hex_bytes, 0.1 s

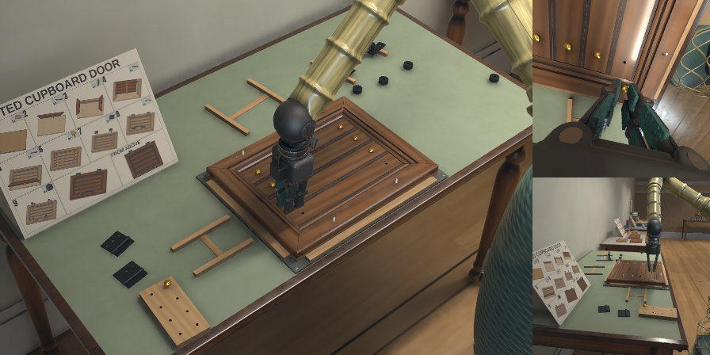R 63 1258 1198, -1 100 -1, 60 0 -80, 14. Base. Camera 1361, 1 70 71, 100 -1 0

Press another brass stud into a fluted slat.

9387F67FE8058067F1F0C800800800
